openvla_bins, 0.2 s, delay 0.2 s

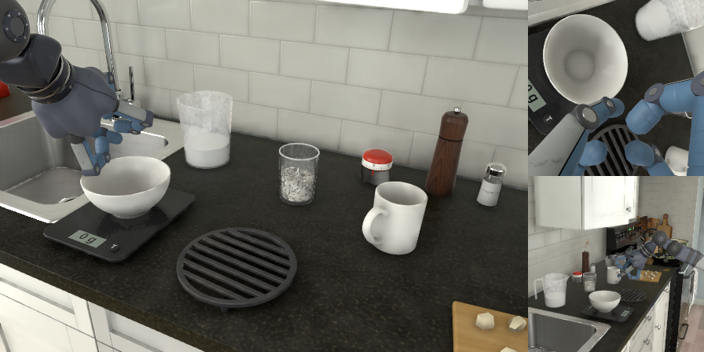R -220 -58 643, 17 34 93, 99 -5 -16, 7, tips 0 0 146, 23 0 109, 0 23 108, -23 0 108. Base. Camera 1352, 2 -89 -46

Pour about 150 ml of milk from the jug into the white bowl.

129 120 131 129 125 117 12 128 128 128 128 128 128 128 128 128 128 128 128 128 128 128
